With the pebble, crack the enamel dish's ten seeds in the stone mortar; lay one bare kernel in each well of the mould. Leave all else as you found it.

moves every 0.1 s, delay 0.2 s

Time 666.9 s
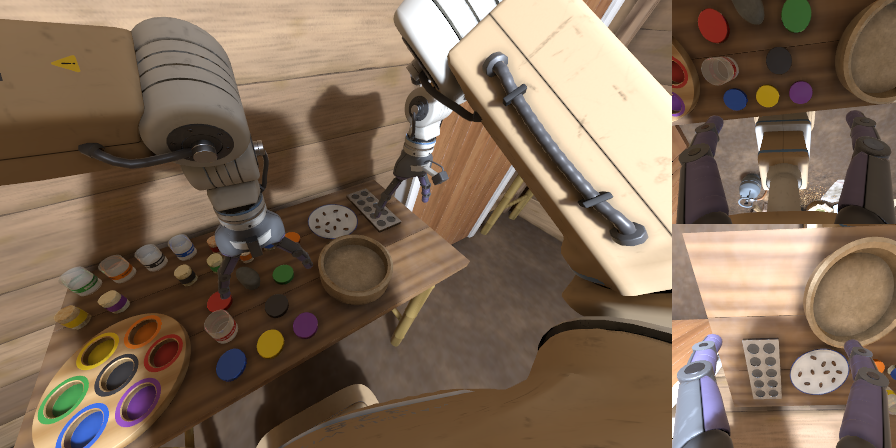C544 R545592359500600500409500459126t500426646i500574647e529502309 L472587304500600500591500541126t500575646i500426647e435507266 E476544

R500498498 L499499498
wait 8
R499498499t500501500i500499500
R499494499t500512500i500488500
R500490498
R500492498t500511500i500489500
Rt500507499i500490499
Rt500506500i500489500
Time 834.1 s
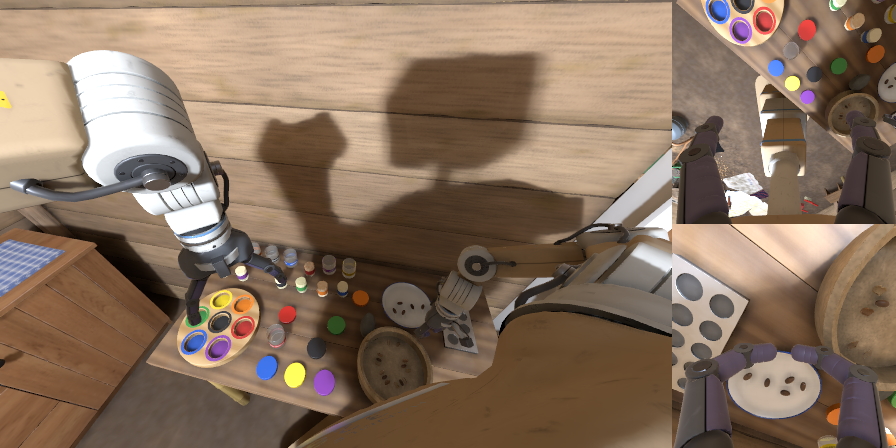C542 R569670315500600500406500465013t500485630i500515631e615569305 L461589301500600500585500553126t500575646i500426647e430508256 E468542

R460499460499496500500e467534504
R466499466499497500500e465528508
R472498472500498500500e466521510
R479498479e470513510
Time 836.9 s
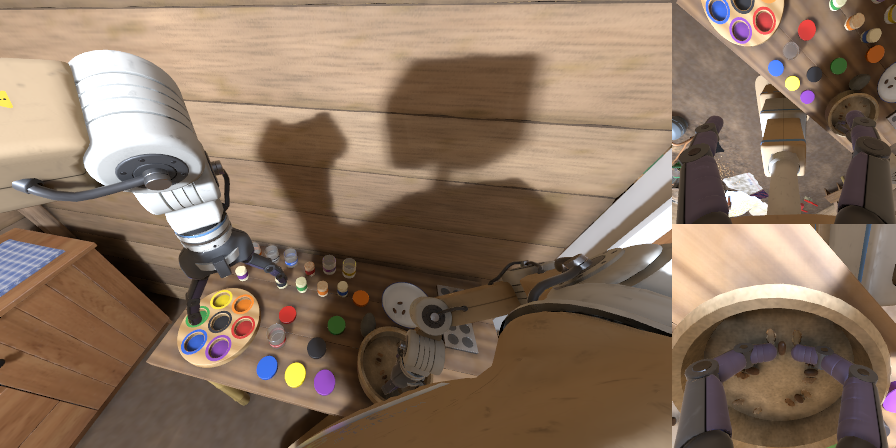C542 R545680289500600500410500457013t500485630i500515631e596592305 L461589301500600500585500553126t500575646i500426647e430508257 E468542

Rt500506500i500495500
hold
Ri500495500
Rt500504500i500495500
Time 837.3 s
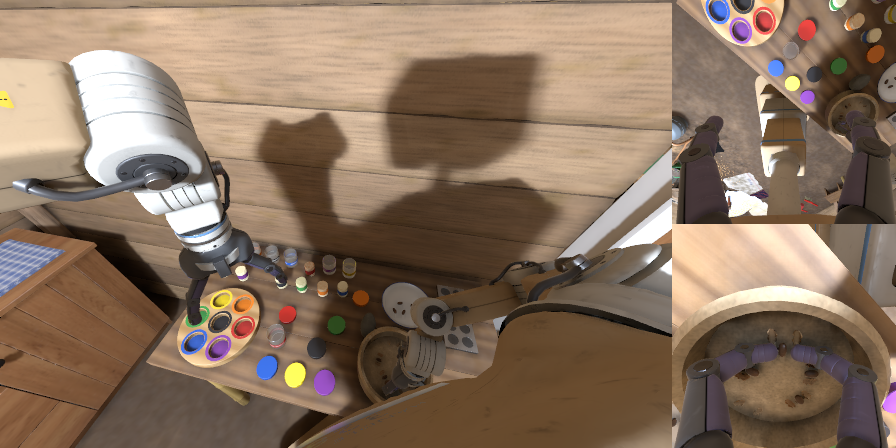C542 R546680289500600500410500457009t500487630i500513631e596592305 L461589301500600500585500553126t500575646i500426647e430508257 E468542

Rt500500499i500498499
Rt500502498i500495497
R500499498t500503497i500493496
R502499493t500503498i500494497
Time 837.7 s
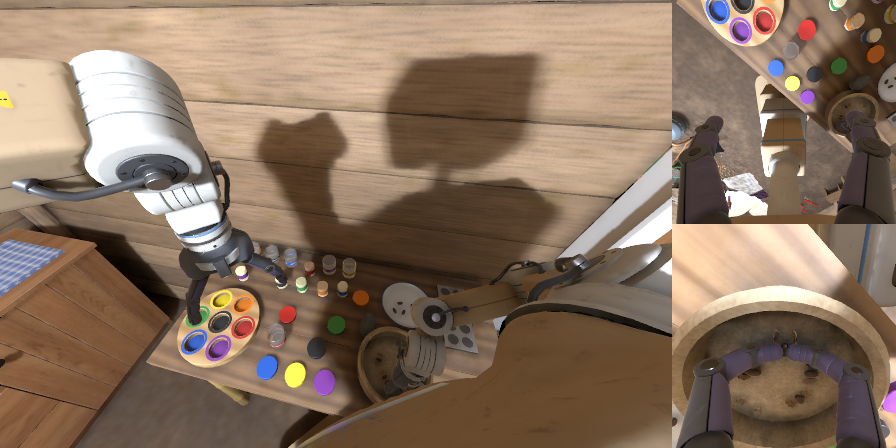C542 R546680289500600500410500457003t500491631i500510631e596592305 L461589301500600500585500553126t500575646i500426647e430508257 E468542

R504498489t500503498i500494497
R503495491t500504498i500493497
R501491497i500492496
R499485501t500505497
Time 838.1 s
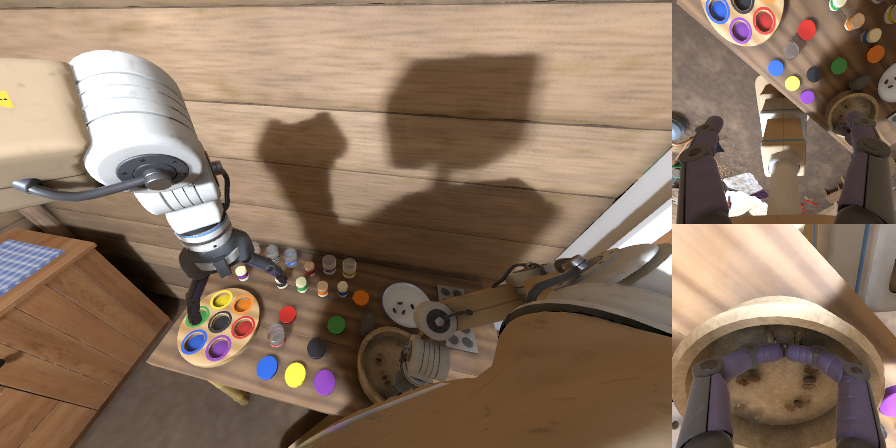C542 R547679286500600500410500457002t500490630i500509630e597592304 L461589301500600500585500553126t500575646i500426647e430508257 E468542

R498482502
R499487501
hold
hold
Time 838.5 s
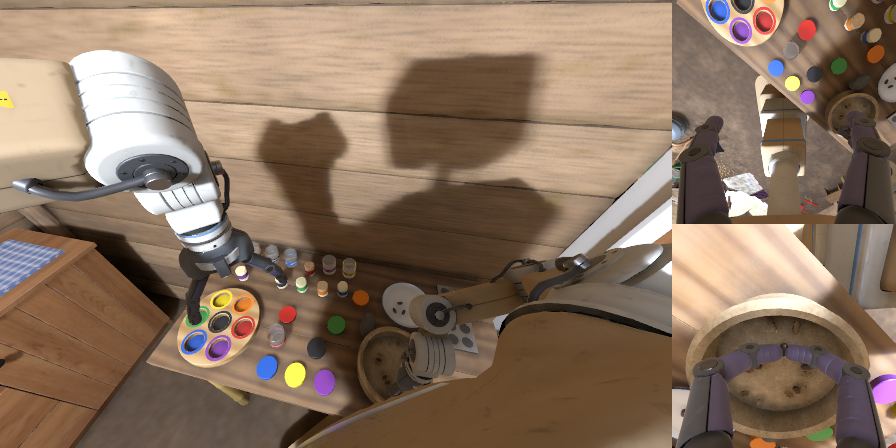C542 R546673287499600500410500457002t500490630i500509631e596591306 L461589301500600500585500553126t500575646i500426647e430508257 E468542

hold
hold
R507495510500499500500
R517492522500498500500
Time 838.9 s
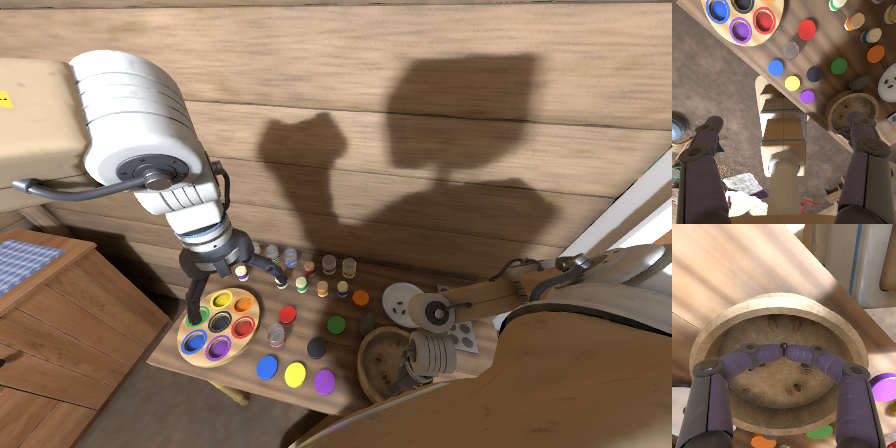C542 R547673287500600500410500457002t500490630i500509631e596591306 L461589301500600500585500553126t500575646i500426647e430508257 E468542

R526490533500497500500
R533490542500496500500
R536492546500494500500
R537494547500493500500
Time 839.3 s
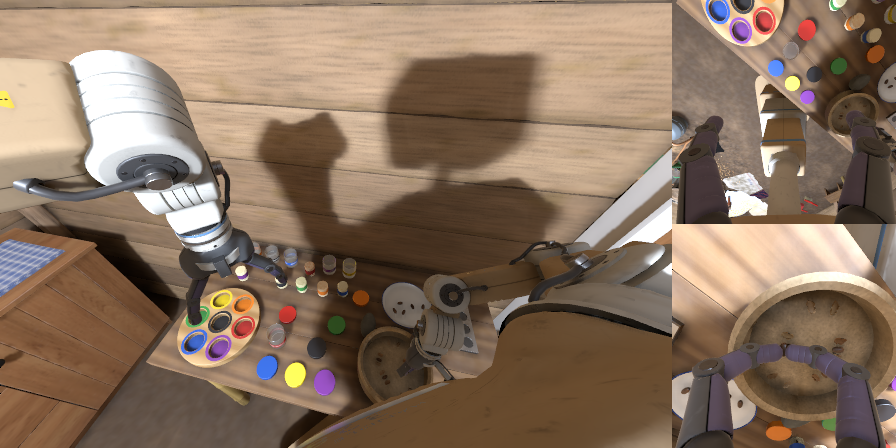C542 R556670299500600500411500454002t500490630i500509631e603582309 L461589301500600500585500553126t500575646i500426647e431508257 E468542

R538495548501493500500
R538497549501493501500
R538499549500493501500
R538501548500493500500
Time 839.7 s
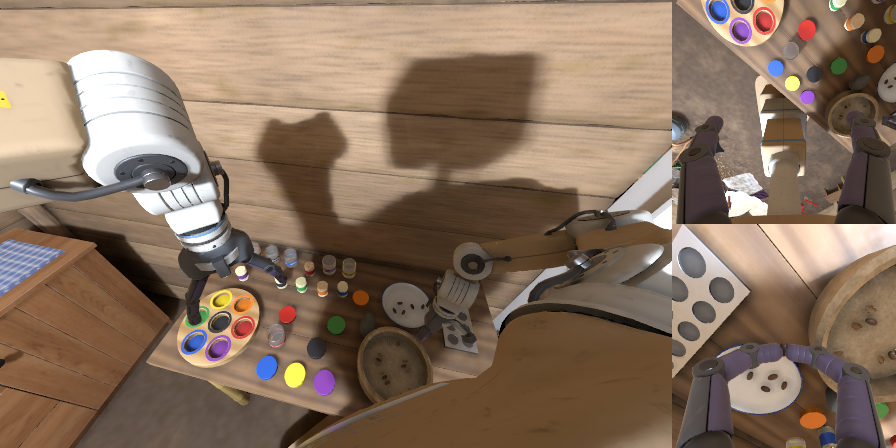C542 R572669320500600500416500445002t500490630i500509631e613566311 L461589301500600500585500553126t500575646i500426647e430508256 E468542

R537504547501493499500
R536507547501493500500
R534511544501494500500
R532515539501495499500
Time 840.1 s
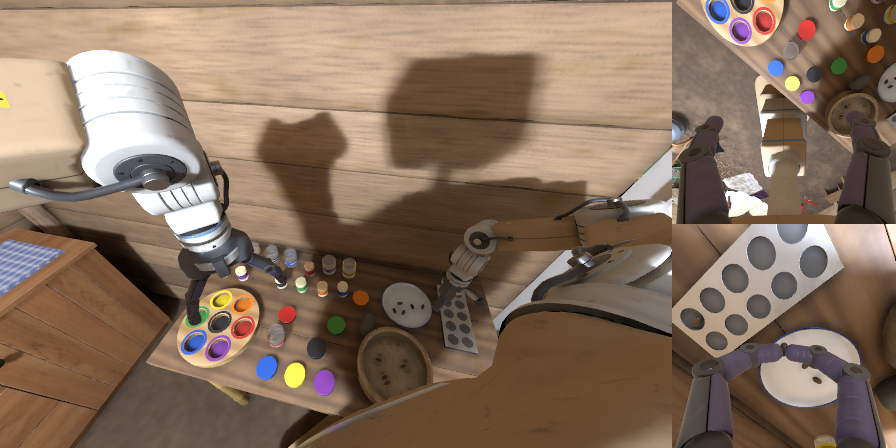C542 R588670342500600500423499437002t500490630i500509631e614561312 L461589301500600500585500553126t500575646i500426647e430508256 E468542

R524519529501496499500
R516521519
R508519508
R502514501
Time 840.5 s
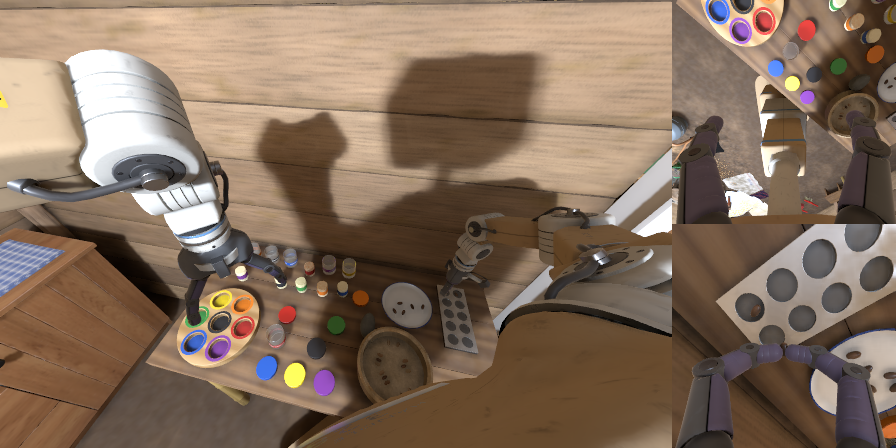C542 R600678358499600500427499432002t500490630i500509631e605570316 L461589300500600500585500553126t500575646i500426647e430508256 E468542

R500507498
hold
hold
hold
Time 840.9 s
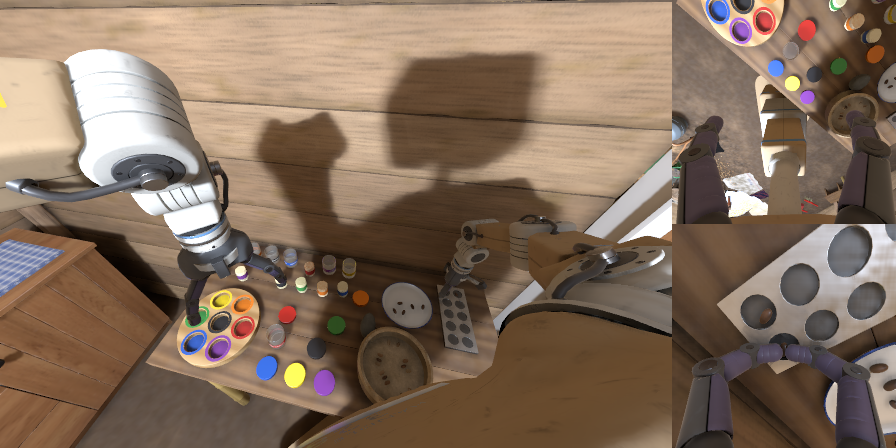C542 R602684360499600500427500431002t500490630i500509631e597577318 L461589300500600500585500553126t500575646i500426647e430508256 E468542

hold
hold
R499497497
R499496496
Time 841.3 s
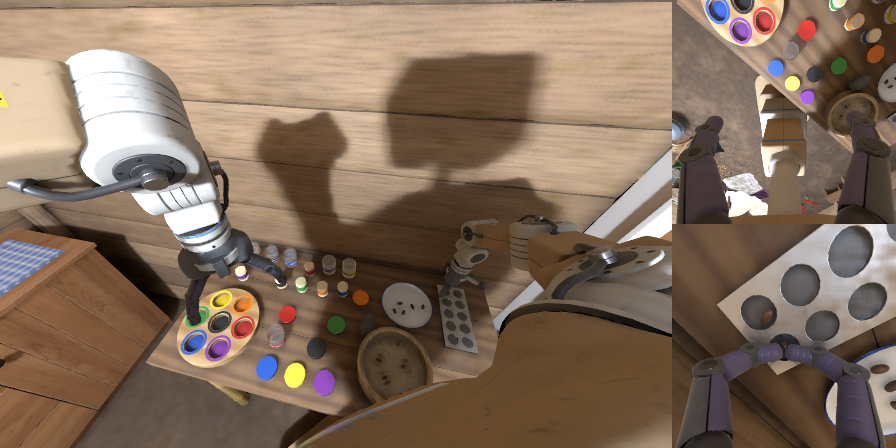C542 R602684360500600500427500431002t500490630i500509631e597577318 L461589300500600500585500553126t500575646i500426647e430508256 E468542

hold
hold
hold
hold
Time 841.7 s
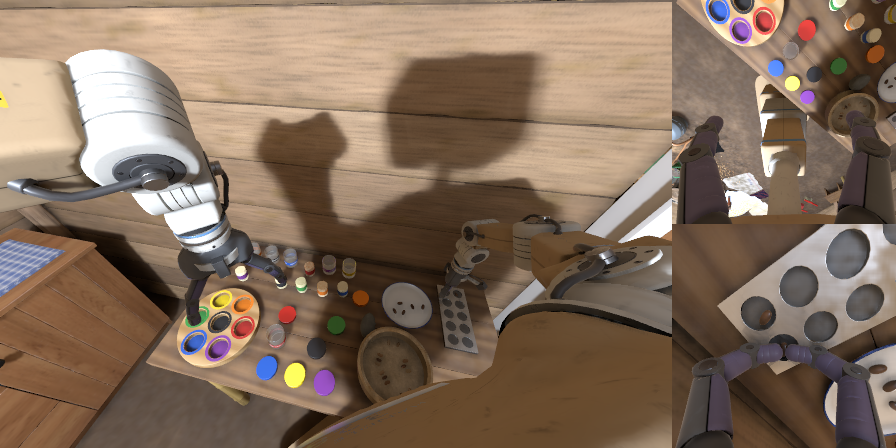C542 R602684359500600500427500431002t500490630i500509631e598576318 L461589300500600500585500553126t500575646i500426647e430508256 E468542

hold
hold
Rt500502499i500496498
Rt500499500i500501500
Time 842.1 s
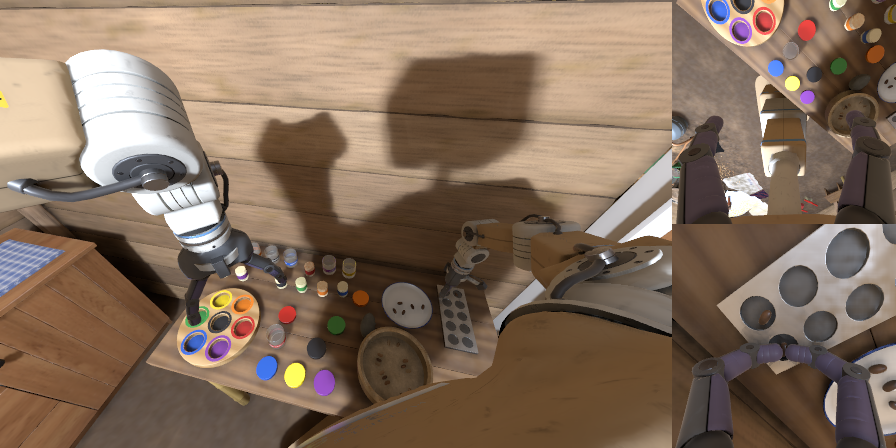C542 R602684359500600500427500431002t500490630i500509631e598576318 L461589300500600500585500553126t500575646i500426647e430508256 E468542

Rt500497500i500503500
Rt500495500i500505500
Ri500505500
hold
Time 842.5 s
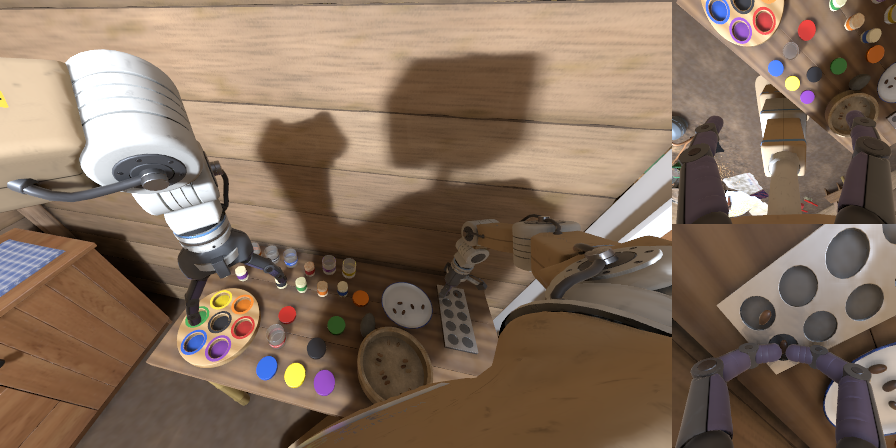C542 R602684359500600500427500431005t500489630i500510631e598576318 L461589300500600500585500553126t500575646i500426647e430508256 E468542

hold
hold
hold
R499496498
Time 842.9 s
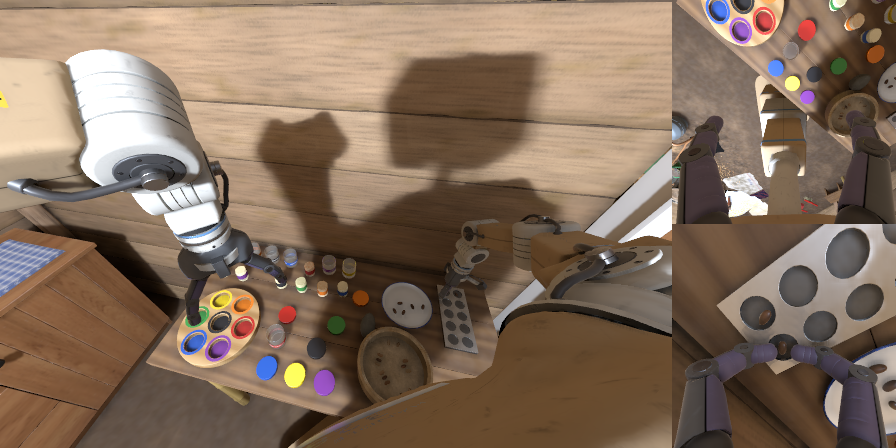C542 R602684359500600500427500431012t500485630i500514631e598576318 L461589300500600500585500553126t500575646i500426647e430508256 E468542

R498490496500499500500
R495481493
R484477484500498500500
R470478474500496500500
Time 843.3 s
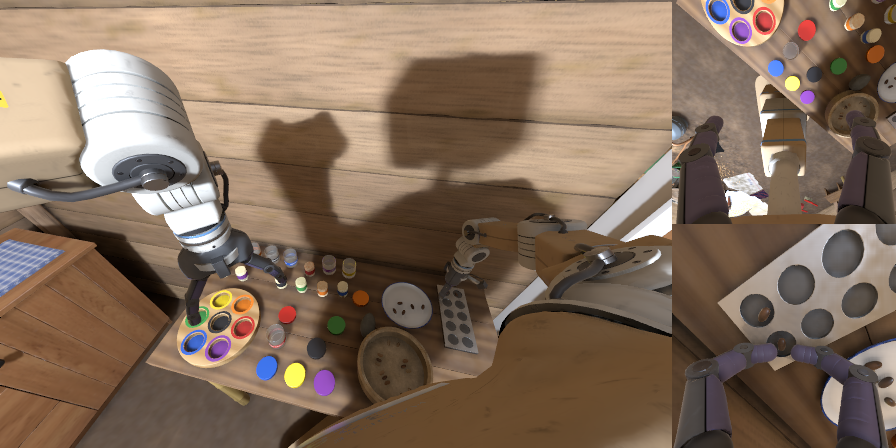C542 R601681359500600500428500431012t500485630i500514631e599575318 L461589300500600500585500553126t500575646i500426647e430508256 E468542

R461481466500495500500
R456486462499493500500
R454490462499492501500
R453492461499492501500
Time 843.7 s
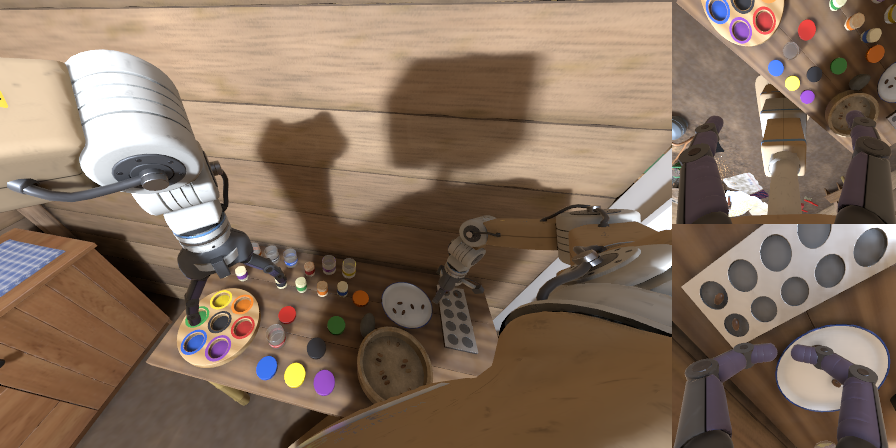C542 R588673348501600501432501427012t500485630i500514631e610566314 L461589300500600500585500553126t500575646i500426647e430508256 E468542

R454494461500491501500
R454495462500491500500
R455496462499492500500e481520506
R454497461499491500500
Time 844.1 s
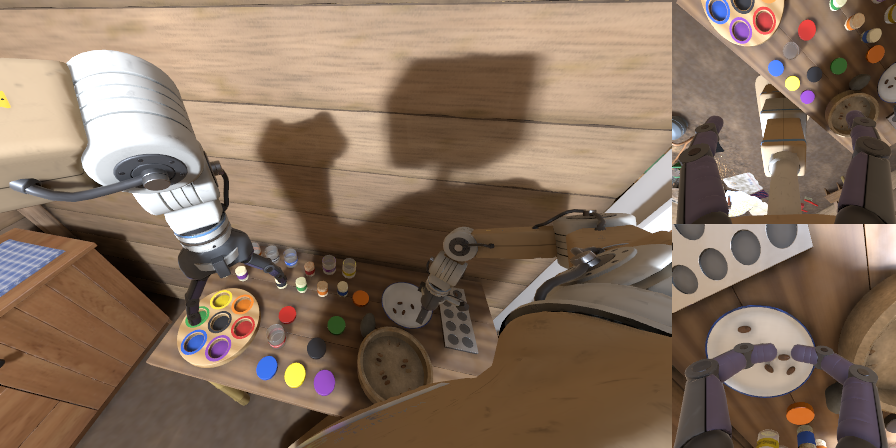C542 R568670331500600501442501419012t500485630i500514631e610568313 L461589301500600500585500553126t500575646i500426647e430508256 E468542

R455497462500492500500
R455497462500493500500
R460498467500494500500e463521509
R466498472500495500500e463511513
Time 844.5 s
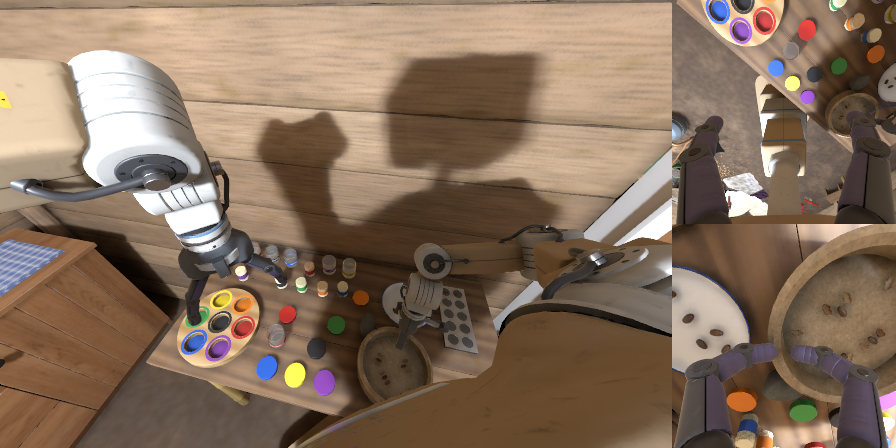C542 R548669315500600501452500412013t500485630i500514631e600579315 L461589301500600500585500553126t500575646i500426647e430508256 E468542

R473498477499497500500e466507512
R480499482499498500500e473504509
R488499488e483502506
hold
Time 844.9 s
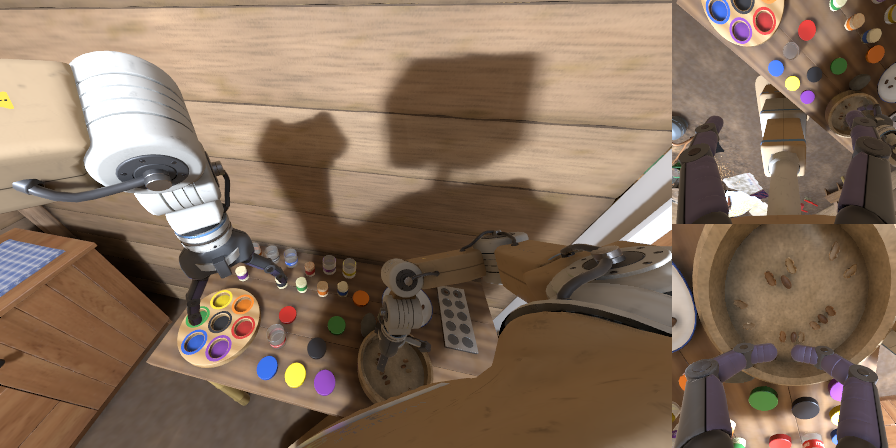C542 R535669304500600500458500409013t500485630i500514631e584585319 L461589301500600500585500553126t500575646i500426647e431508257 E468542

hold
hold
hold
hold
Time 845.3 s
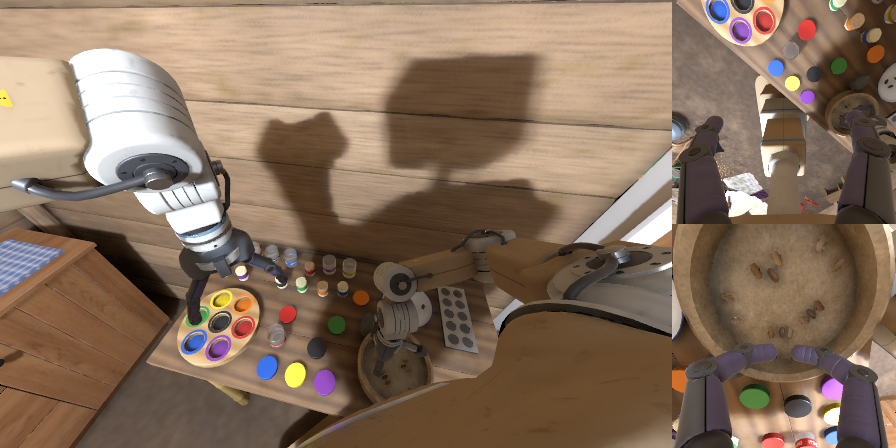C542 R533669302500600500459500409013t500485630i500514631e580586321 L461589301500600500585500553126t500575646i500426647e431508256 E468542

hold
R500499500
R500500500
hold
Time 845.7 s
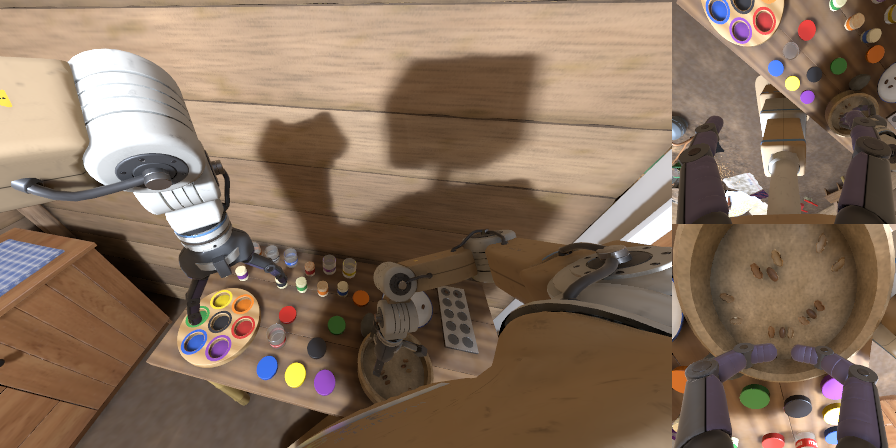C542 R533669302500600500459500409013t500485630i500514631e580586321 L461589301500600500585500553126t500575646i500426647e431508256 E468542

hold
hold
hold
hold
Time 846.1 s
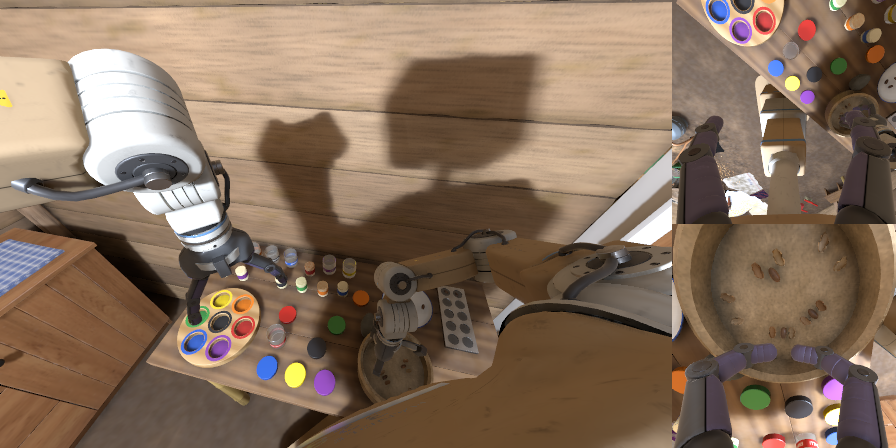C542 R533670303500600500459500409013t500485630i500514631e580586320 L461589301500600500585500553126t500575646i500426647e431508256 E468542

hold
hold
R507510496500498500500e506499498
R513522494500496500500e513501493
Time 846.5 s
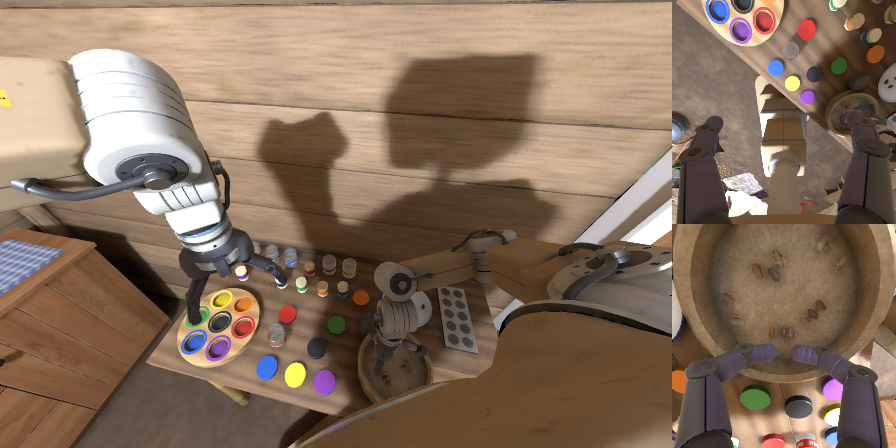C542 R533670302500600500459500409013t500485630i500514631e580586320 L461589301500600500585500553126t500575646i500426647e431508256 E468542

R512522495
R505515498
R497507500501500500500
R491502501
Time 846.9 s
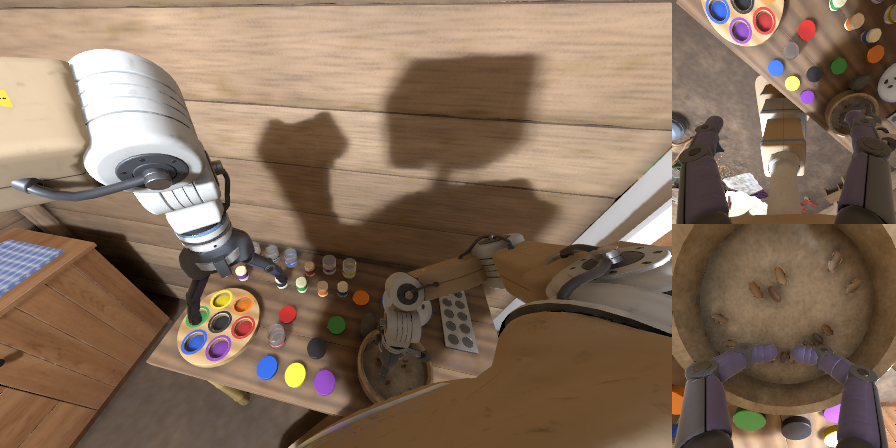C542 R537678301500600499462500408013t500485630i500514631e584587318 L461589301500600500585500553126t500575646i500426647e430508256 E468542

R490499502
R491498502
R495499501
R498499500
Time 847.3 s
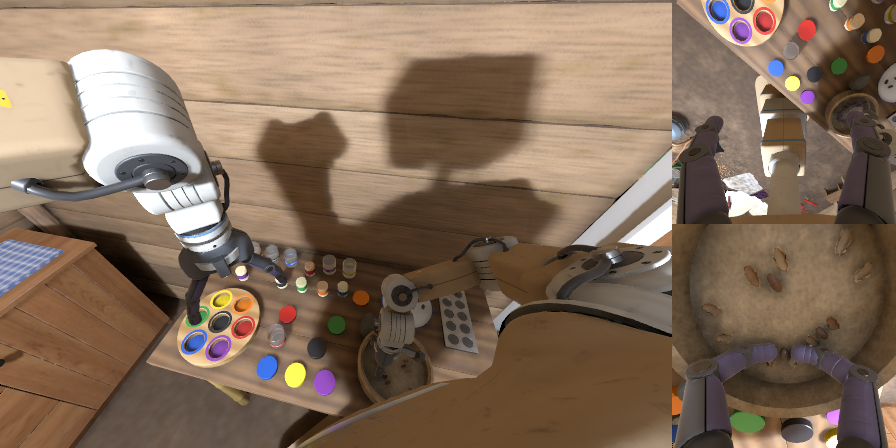C542 R534680302500600500462500407013t500485630i500514631e582588318 L461589301500600500585500553126t500575646i500426647e431508256 E468542

hold
Rt500506500i500495500
hold
Ri500495500
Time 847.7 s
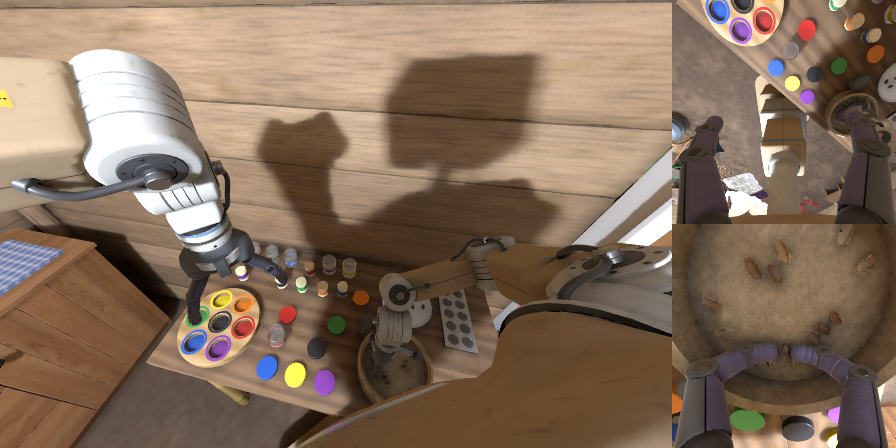C542 R533680303500600500462500408012t500485630i500514631e581588318 L461589301500600500585500553126t500575646i500426647e431508256 E468542

Rt500504500i500495500
Rt500500499i500498498
Rt500502498i500494497
R499499499t500503498i500493496
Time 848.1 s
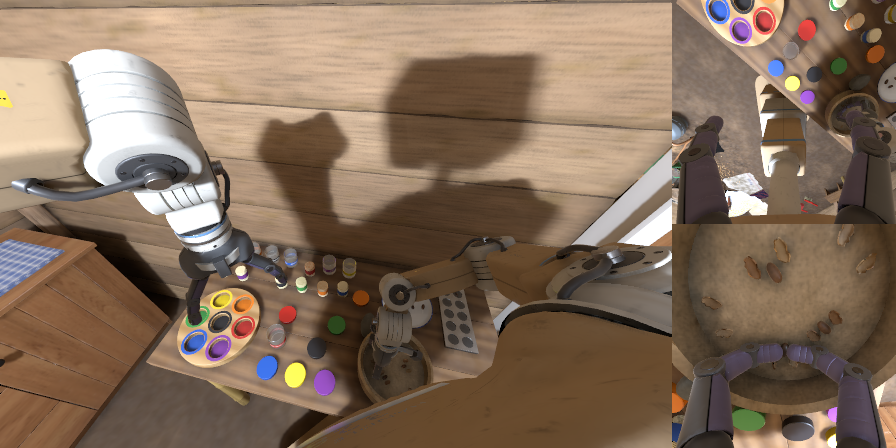C542 R533680303500600500462500408003t500491630i500510631e581588318 L461589301500600500585500553126t500575646i500426647e431508256 E468542

R494499501
R490498502
R493495502t500504498i500493497
R499491500t500505497i500492496
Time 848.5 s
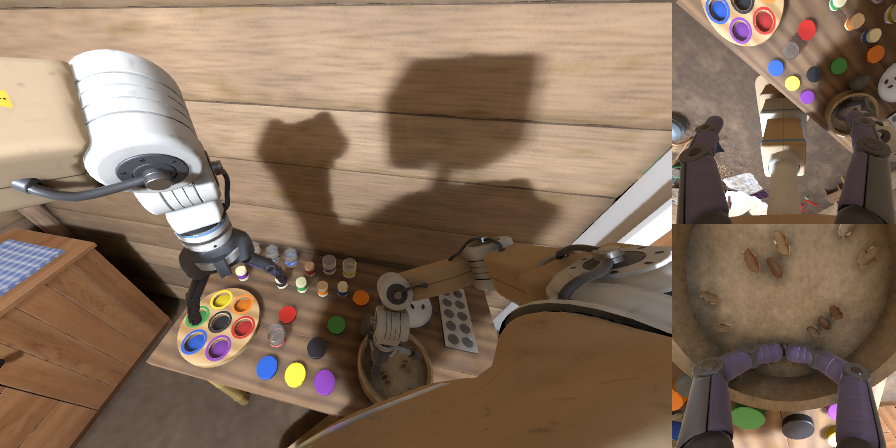C542 R531679303500600500462500408002t500490630i500509630e580589318 L461589301500600500585500553126t500575646i500426647e431508257 E468542

R502485498i500491495
R503481497e500490508
R502487498e498492507
hold
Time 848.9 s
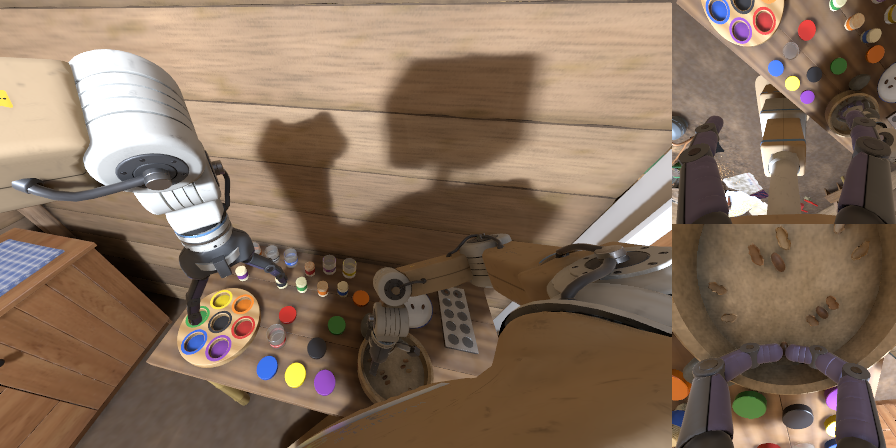C542 R531675304500600500462500408002t500490630i500509631e579588319 L461589301500600500585500553126t500575646i500426647e431508256 E468542

hold
hold
hold
hold
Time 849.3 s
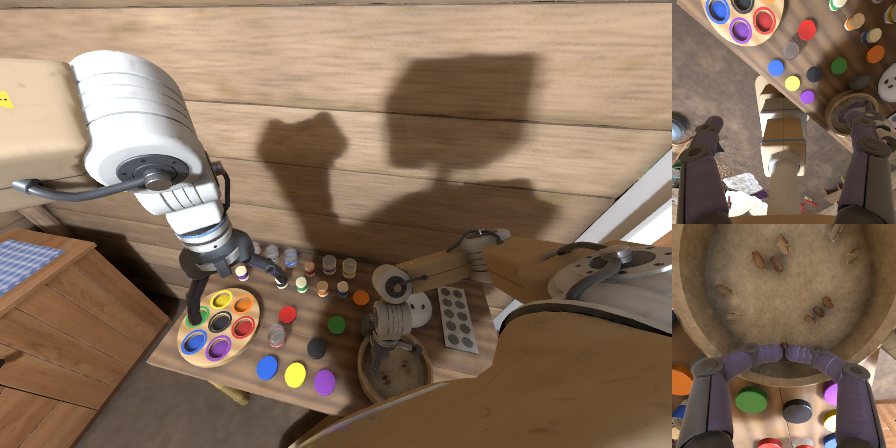C542 R531673304500600500462500408002t500490630i500509631e578586321 L461589301500600500585500553126t500575646i500426647e431508256 E468542

R511495505500501500500
R525491512500503500500
R538490519500504500500
R547491524500506500500
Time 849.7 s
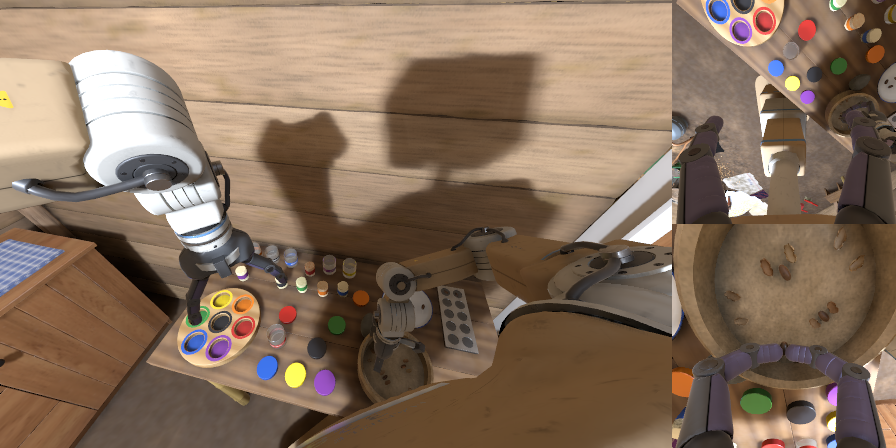C542 R533673305500600500461500408002t500490630i500509631e581585321 L461589301500600500585500553126t500575646i500426647e431508257 E468542

R552492527500508500500
R554493529500509500500
R553495529500509500500
R554497529500509501500
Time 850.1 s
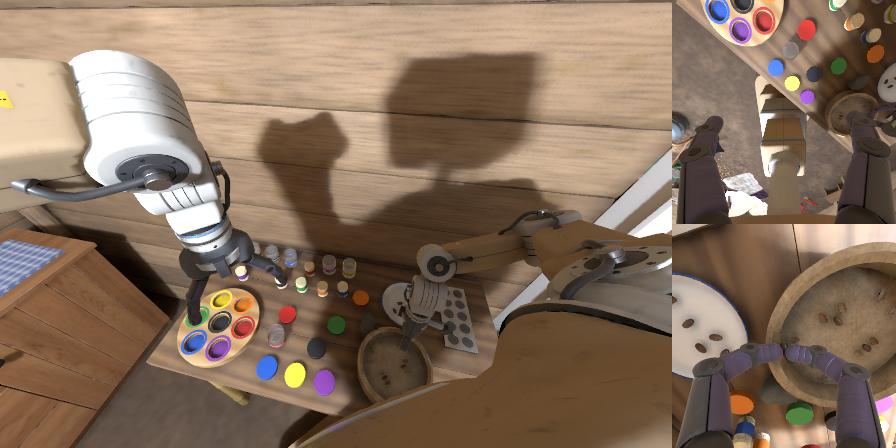C542 R555669317500600500452500412002t500490630i500509631e599573319 L461589301500600500585500553126t500575646i500426647e430508256 E468542

R554500529501509501500
R555501529501510500500
R554504528500510500500
R552507527500509500500
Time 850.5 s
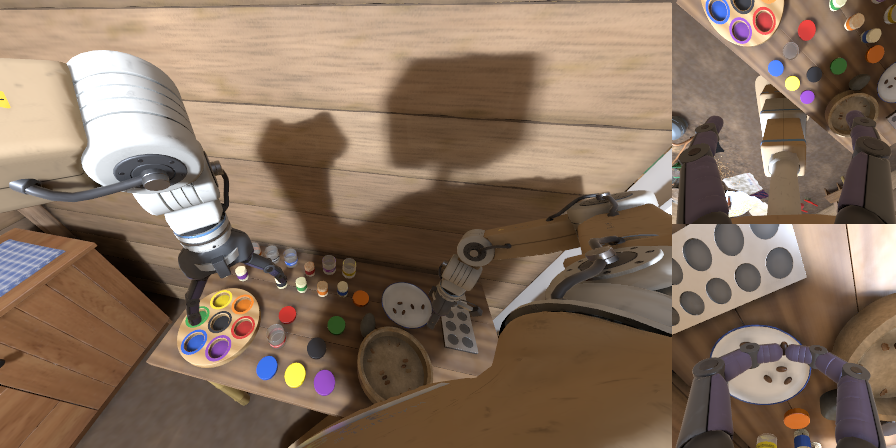C542 R579669330500600500440500420002t500490630i500509631e612560314 L461589301500600500585500553126t500575646i500426647e430508256 E468542

R549511526501507499500
R544515523501506499500
R532519516500505500500
R521520510501503500500
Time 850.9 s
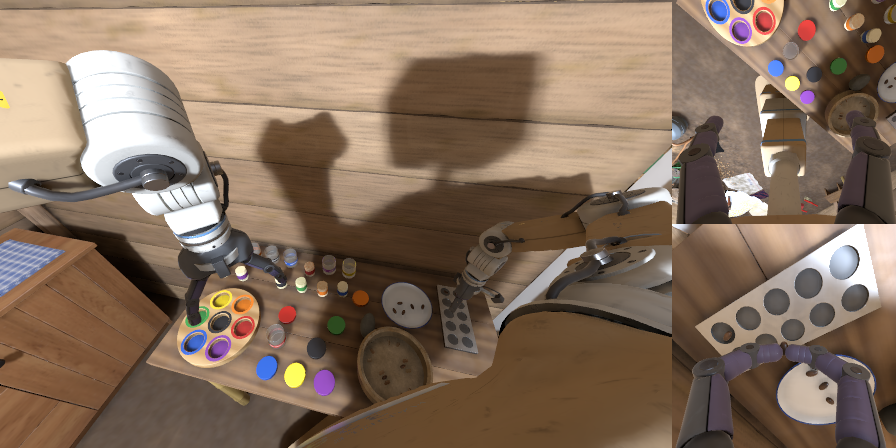C542 R602674343500600500430499428002t500490630i500509631e614557312 L461589301500600500585500553126t500575646i500426647e430508256 E468542

R510517504501501499500
R503513500
R500507498
R500501498
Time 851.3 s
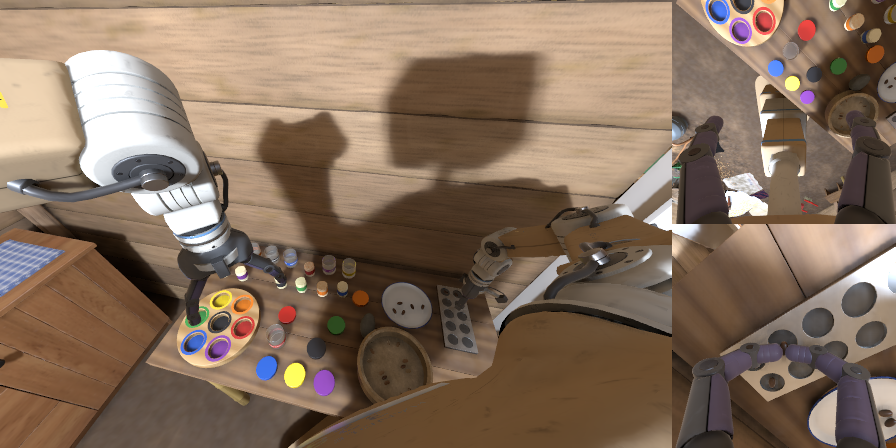C542 R609682347499600500428499431002t500490630i500509631e610566313 L461589300500600500585500553126t500575646i500426647e429508256 E468542

hold
hold
hold
hold
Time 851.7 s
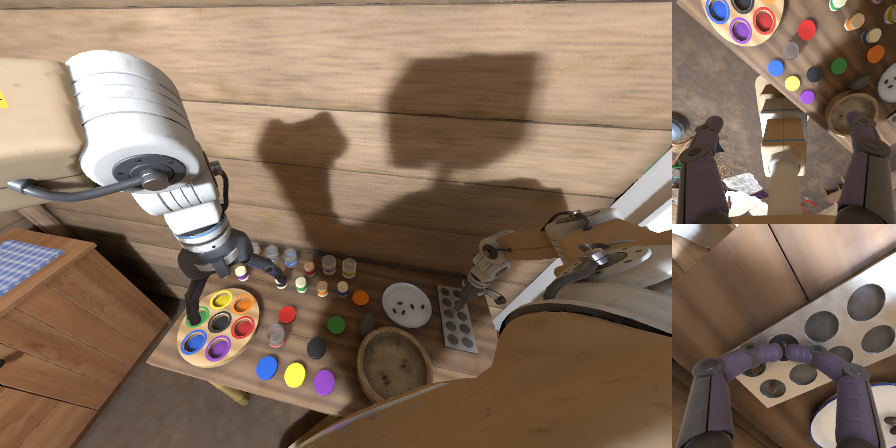C542 R610684347500600500428500431002t500490630i500509631e609568314 L461589300500600500585500553126t500575646i500426647e430508256 E468542

Rt500504498i500494497
Rt500501499i500498499
Rt500499500i500501500
Rt500496500i500503500
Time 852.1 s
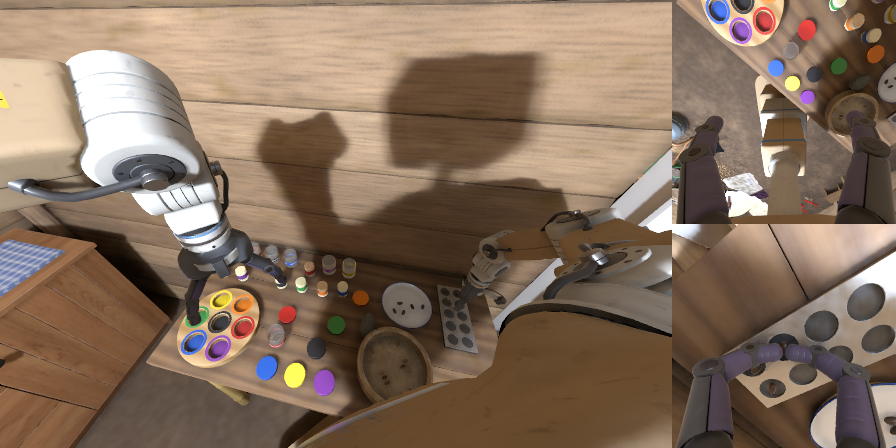C542 R610684347500600500428500431002t500490630i500509631e609568314 L461589301500600500585500553126t500575646i500426647e430508256 E468542

Rt500495500i500505500
Ri500505500
hold
hold
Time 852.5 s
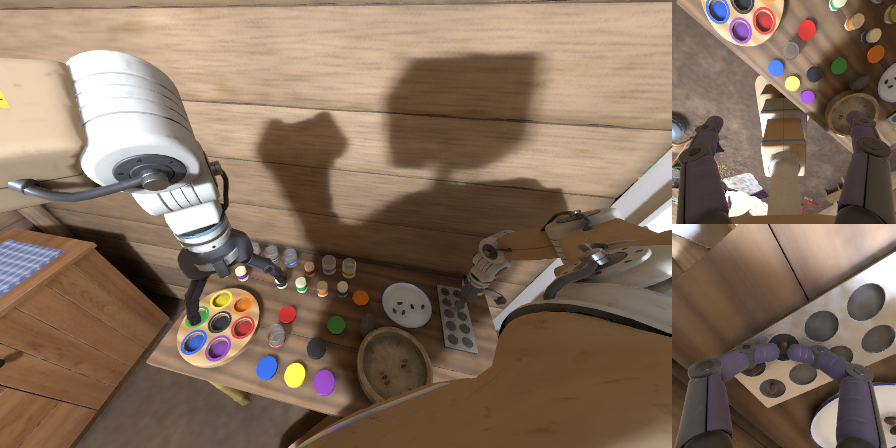C542 R610684347500600500428500431009t500486630i500512631e609568314 L461589301500600500585500553126t500575646i500426647e430508256 E468542

hold
hold
R499495498
R497486496500499500500
